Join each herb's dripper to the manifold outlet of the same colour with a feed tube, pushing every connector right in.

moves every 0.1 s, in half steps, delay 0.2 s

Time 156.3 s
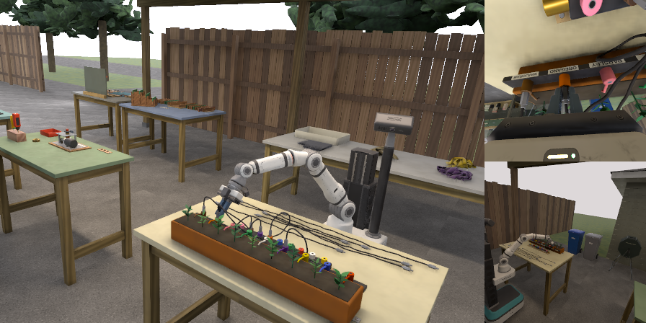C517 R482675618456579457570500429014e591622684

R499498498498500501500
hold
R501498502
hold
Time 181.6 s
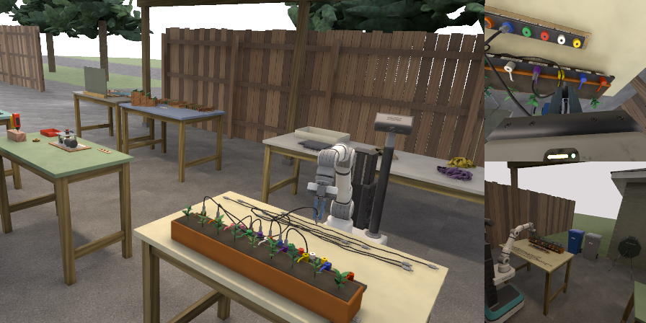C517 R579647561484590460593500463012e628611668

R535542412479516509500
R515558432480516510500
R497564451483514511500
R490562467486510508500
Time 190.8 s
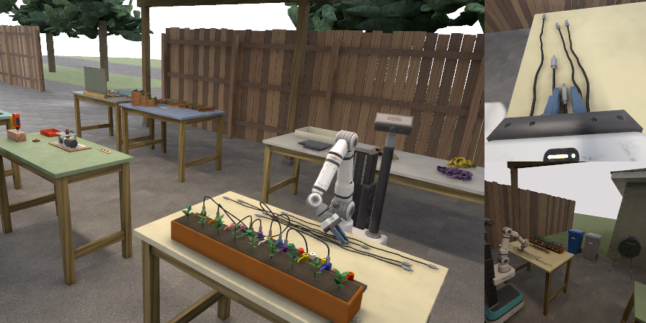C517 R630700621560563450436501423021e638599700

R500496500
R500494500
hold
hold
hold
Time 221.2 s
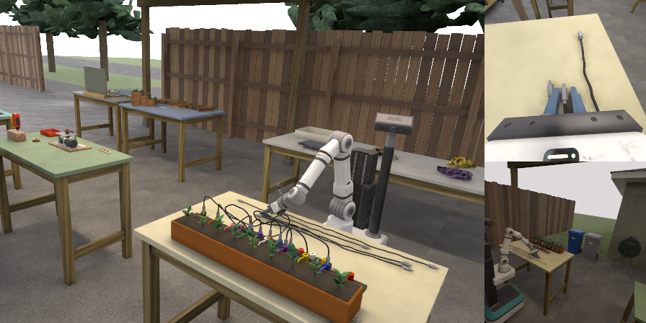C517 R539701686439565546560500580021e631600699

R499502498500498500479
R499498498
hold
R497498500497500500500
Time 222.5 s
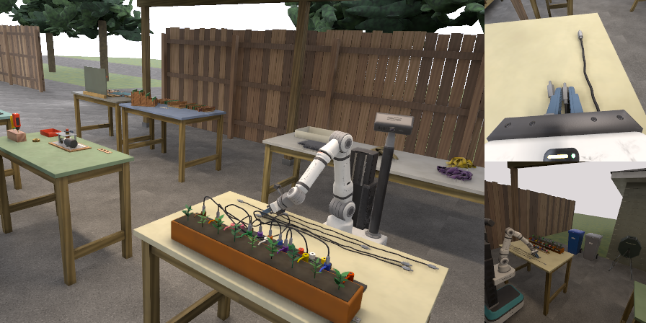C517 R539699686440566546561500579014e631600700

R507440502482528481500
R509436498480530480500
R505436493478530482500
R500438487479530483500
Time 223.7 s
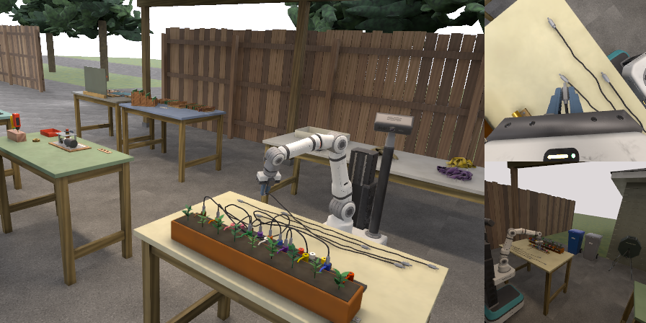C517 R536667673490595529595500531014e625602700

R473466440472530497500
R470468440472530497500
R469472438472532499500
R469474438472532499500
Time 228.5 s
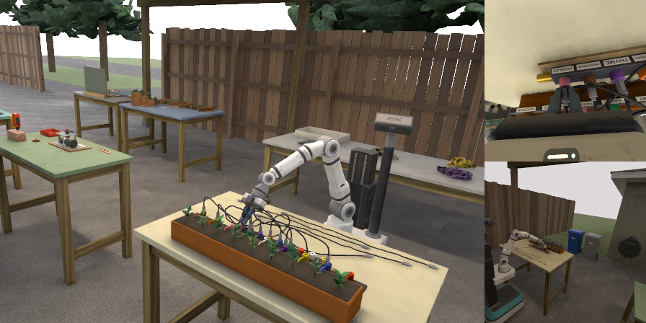C517 R510687631455577455571500429014e614606695

R492470529500480500500
R485474542502472499500
R483472549502466499500
R482468555502464499500
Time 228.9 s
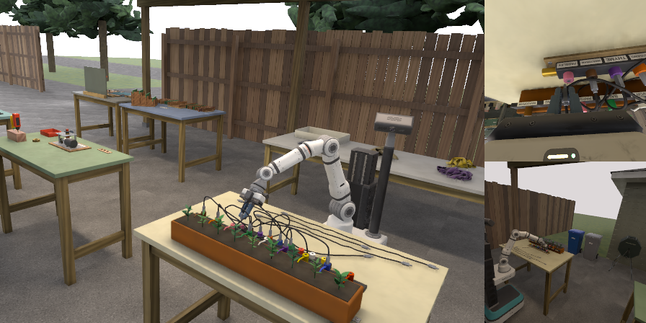C517 R509682634460578452577500436014e614606697

R484470551502462499500
R492478529502462499500
R502492503502462499500
R516508469500464500500
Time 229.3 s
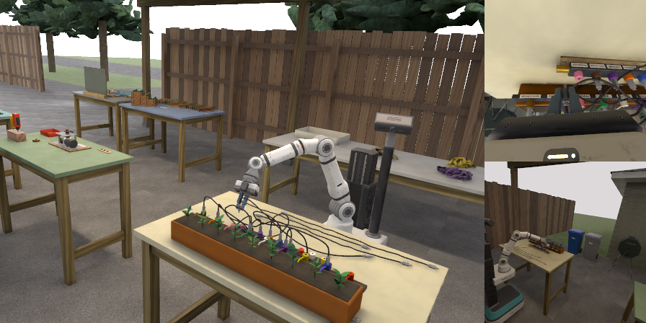C517 R506676644473578444590500457014e609607701

R525518447500468500500
R526524439500472500500
R519526447500478500500
R504526463499486498500
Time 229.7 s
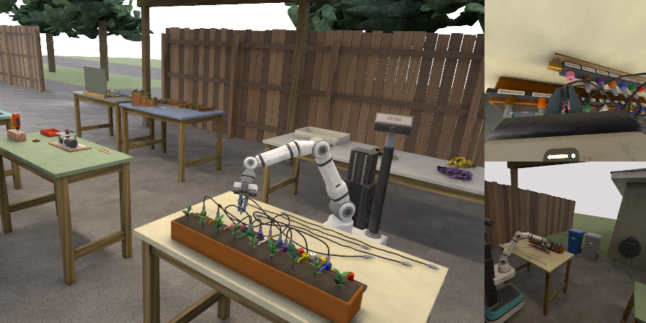C517 R509678638488579440598500480014e604610700

R497524477
R495518491
R499506498
hold
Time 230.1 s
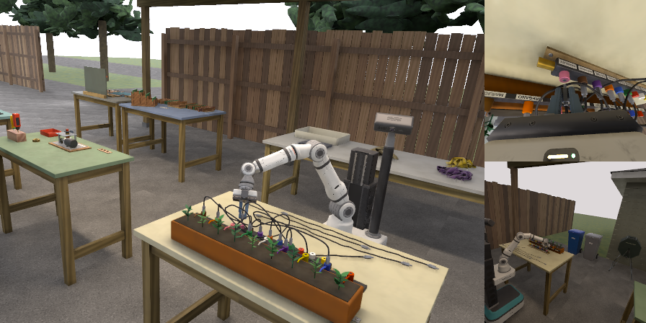C517 R510683631494579438599499488014e599613696

hold
hold
R500502500
R499506498
R500512497
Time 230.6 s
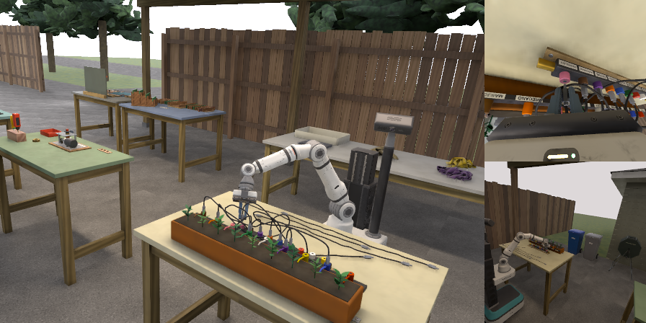C517 R510683631493578438599499488014e599613696

R502514499
R500514500
R500516500
R500522500503500500500
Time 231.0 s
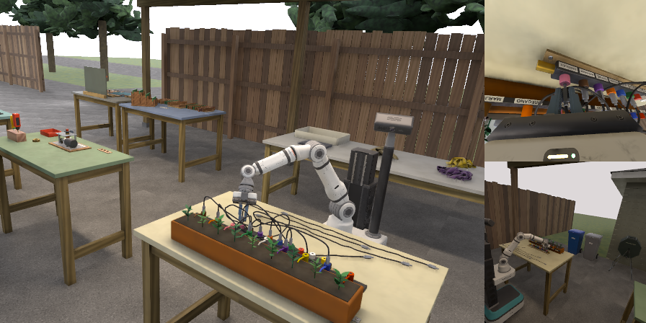C517 R510686631493578438599499488014e599614696

R500530500
R500524500
hold
hold
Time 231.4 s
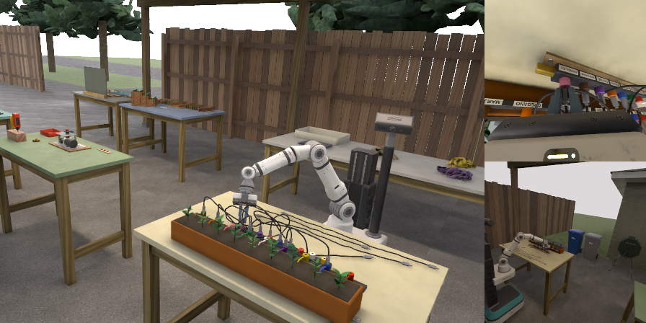C517 R510687631492578438599500488014e598614696

hold
R499510498
R500502500502500499510
R498500501502500499505
hold
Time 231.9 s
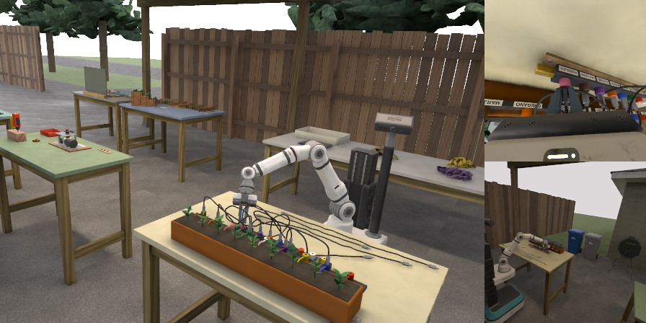C517 R510688631493578438599500488014e598614696

hold
hold
R502494499
R500490500500500500481
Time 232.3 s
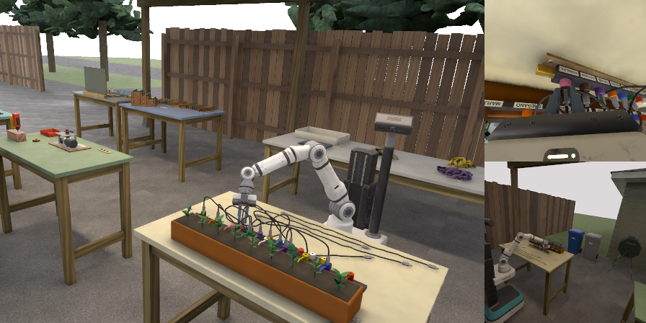C517 R510688631493578438599500488019e598614696

R500490500
hold
hold
hold
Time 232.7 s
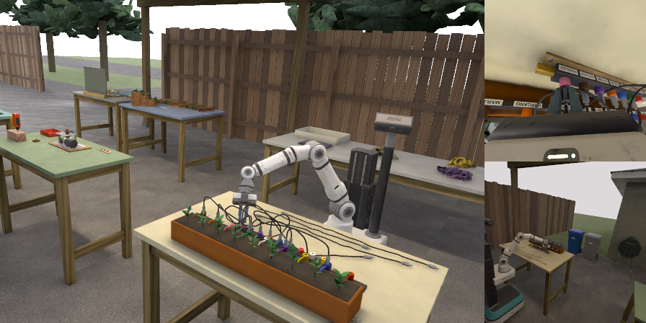C517 R510687631493579439599499488014e598614696

hold
hold
R500504500
R499512498501500502500
R499518498503500500500
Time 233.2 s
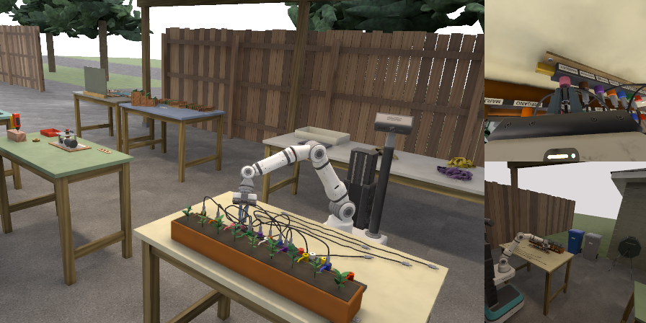C517 R510687631493579439599499488014e598614696

R499522498
R499520498
R499518498
R499510498
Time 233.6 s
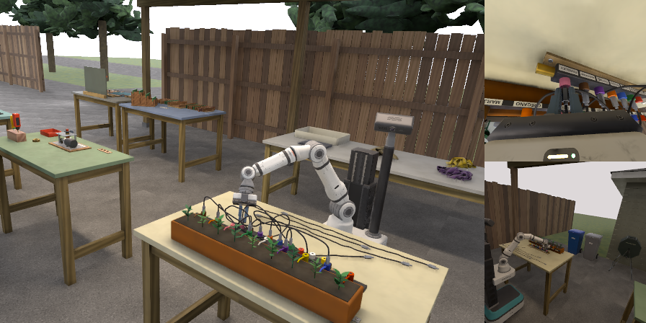C517 R510687631493579439599500488014e598614695

R500504500502500499500
R500498500
R500496500
hold
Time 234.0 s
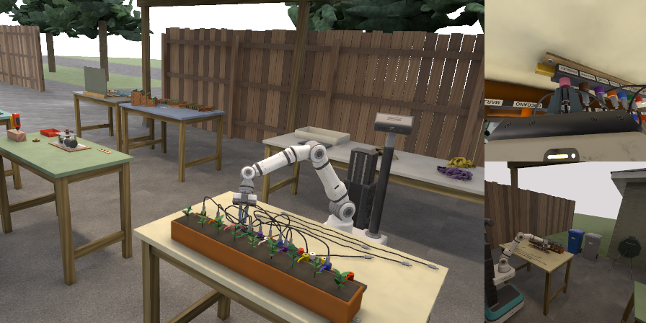C517 R510687631493579439599500488014e598614696

R500496500
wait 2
R498498501498502501520
R498500501
R498502501498500501500
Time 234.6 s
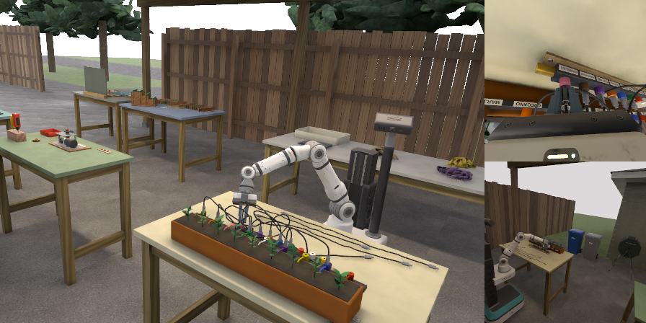C517 R510687631493579439599499488014e598614696

hold
hold
hold
hold
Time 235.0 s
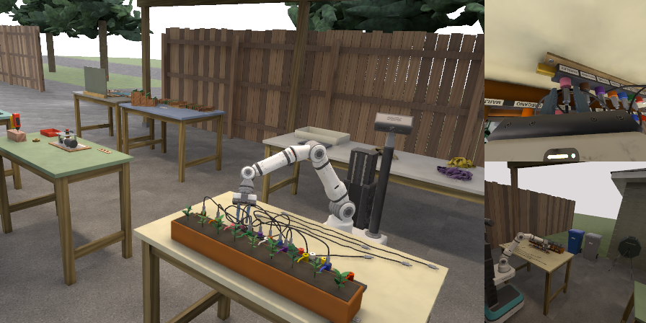C517 R509687631493579439599500488034e598614696

hold
hold
R503494500
R503488500
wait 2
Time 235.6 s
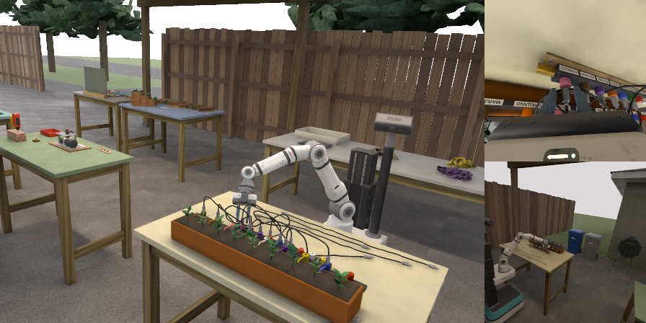C517 R510687631493579439599500488034e598614696

R500500500
R502498499500500500466
hold
R500500500
hold
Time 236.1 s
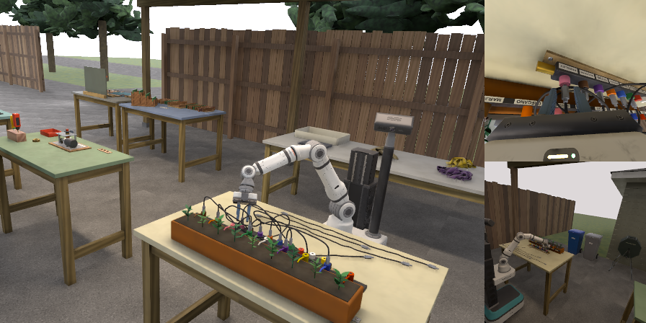C517 R510686631493579439599500488034e599613696

hold
hold
hold
hold
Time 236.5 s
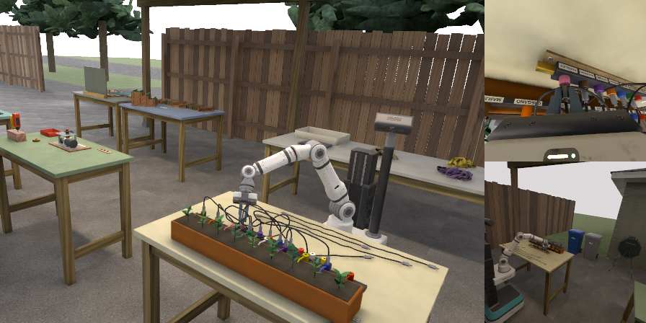C517 R510686631493579439599500488014e599613696

R500508500
R502516499502500499500
R500522497
R500528497506500498500
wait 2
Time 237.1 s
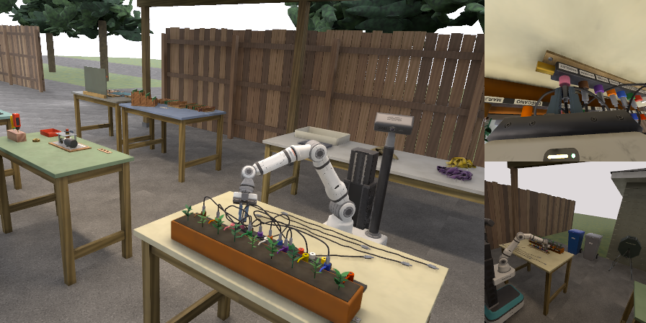C517 R510686631492578438599500488014e599613696

hold
R500522497
R501524494
R501526494
R501526494
hold
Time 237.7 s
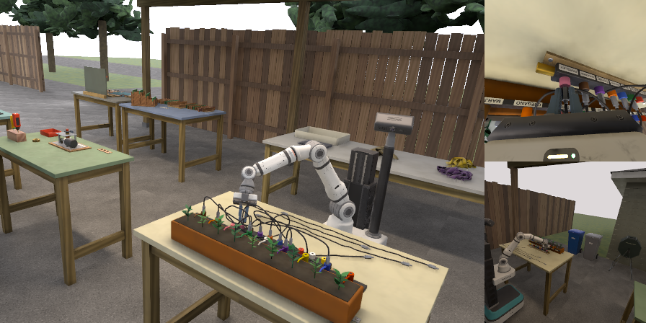C517 R510687631492579439599501488014e598614695

hold
hold
R500512497500500497500
R500502497499500498510
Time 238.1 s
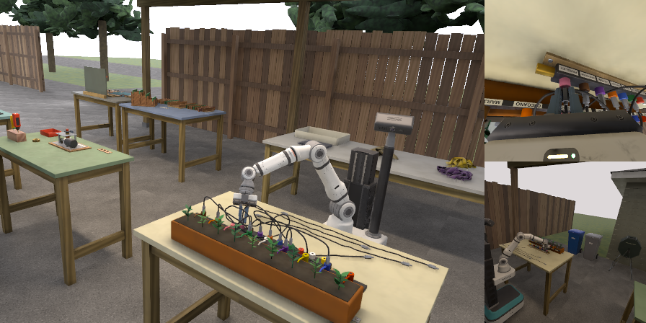C517 R510688631492579439599501488014e598614695

R500500497499498498509
hold
R500500497500500500500
R500498500
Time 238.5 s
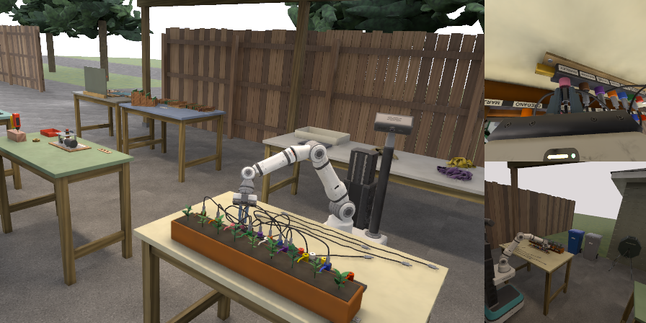C517 R510688630493578438599500488020e598614696

R500486497
R499476493
R500468490
R500470490
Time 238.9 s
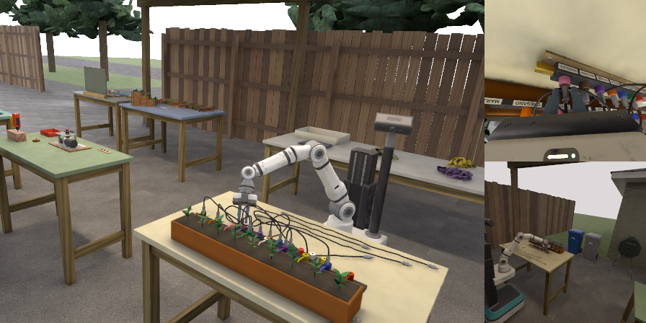C517 R510686630493578438599500488023e598614695

hold
R500492497
R500500500
R500500500500500500478
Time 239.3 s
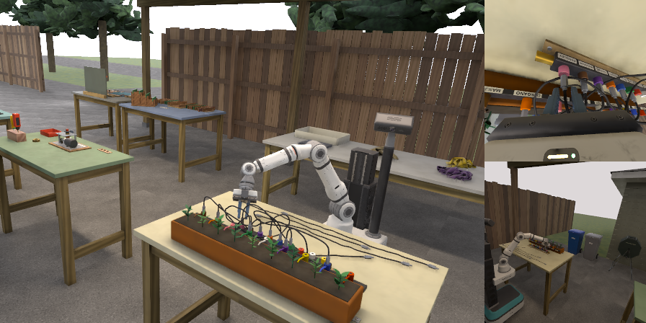C517 R510681628493578438599500488023e599613695

hold
hold
hold
hold
hold
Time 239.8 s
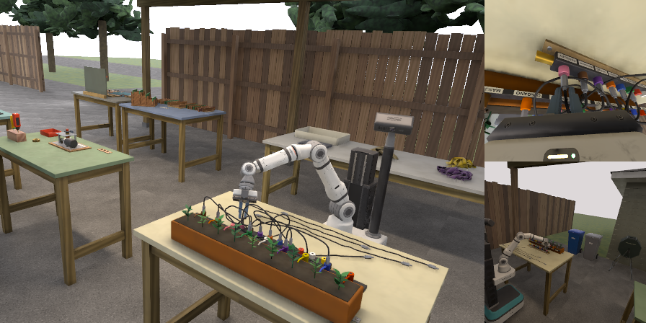C517 R510681628493578438599500488011e599613695

hold
hold
R500500500500500500500
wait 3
R501500502500500500524
hold
